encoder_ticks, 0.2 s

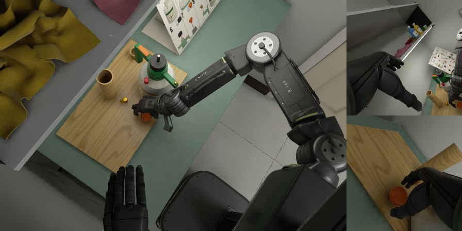R joints 83 39 -117 101 36 -39 71, 530 -117 42, 0 0 -100, 92 40 0, 56, tips 12 4 105, 20 73 105, 5 73 105, -8 34 55, -18 33 50. L joints 135 76 -86 135 109 -46 25, 361 121 537, 37 -44 -82, -53 63 -57, 81, tips 13 10 103, 18 -89 104, 3 -90 105, -11 -90 102, -24 -88 86. Torso joints 776. Base. Camera 347 113 1039, 10 -28 -96, -80 -60 9
2989,2496,714,3202,2455,1600,2855,56,12,4,105,20,73,105,5,73,105,-8,34,55,-18,33,50,3588,2912,1073,3581,3287,1525,2331,81,13,10,103,18,-89,104,3,-90,105,-11,-90,102,-24,-88,86,776,0,0,2048

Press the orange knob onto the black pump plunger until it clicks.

2980,2494,716,3196,2446,1601,2859,47,12,13,105,20,67,105,5,67,104,-8,34,54,-18,33,49,3588,2912,1073,3582,3287,1525,2331,81,13,10,103,18,-89,104,3,-90,105,-11,-90,102,-24,-88,86,776,0,0,2048
